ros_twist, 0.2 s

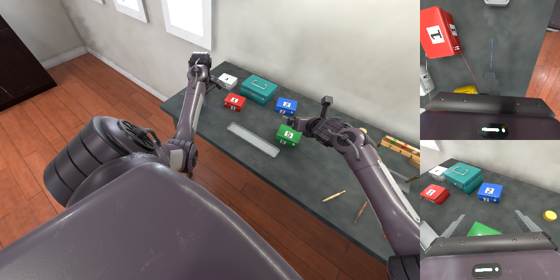R 694 207 958, 55 60 -58, 74 -67 0, 110. L 495 556 918, 9 1 -100, -99 -13 -9, 0. Camera 104 60 1482, 38 46 -80, 77 -64 0

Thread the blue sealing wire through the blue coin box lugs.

right_twist: {linear: {x: 0.000, y: -0.002, z: 0.000}, angular: {x: 0.00, y: 0.00, z: 0.00}}
right_gripper: {position: 0.110}
left_twist: {linear: {x: 0.088, y: -0.098, z: 0.087}, angular: {x: 0.04, y: -0.36, z: -0.08}}
left_gripper: {position: 0.001}
